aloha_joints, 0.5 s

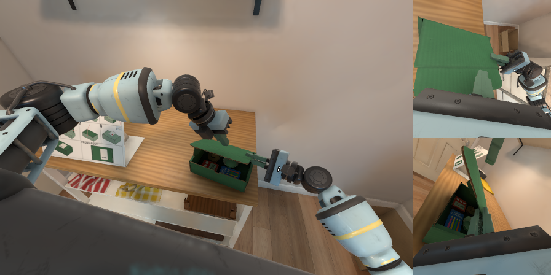R joints 36 28 -38 93 104 -40 -120, 493 -31 136, 31 94 -15, 59 -7 80, 5. L joints 96 38 -87 108 86 -61 58, 462 59 222, 20 -47 -86, -26 -87 42, 0. Torso joints 514. Base. Head 15 44. Camera 96 21 593, 69 19 -70, 26 -97 0
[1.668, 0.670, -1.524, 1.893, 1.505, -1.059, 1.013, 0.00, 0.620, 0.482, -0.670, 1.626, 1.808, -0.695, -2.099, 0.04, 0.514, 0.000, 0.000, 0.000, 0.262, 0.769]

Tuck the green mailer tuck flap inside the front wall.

[1.600, 0.623, -1.633, 2.027, 1.167, -0.974, 1.269, 0.00, 0.610, 0.476, -0.658, 1.623, 1.817, -0.697, -2.138, 0.00, 0.513, 0.000, 0.000, 0.000, 0.262, 0.769]
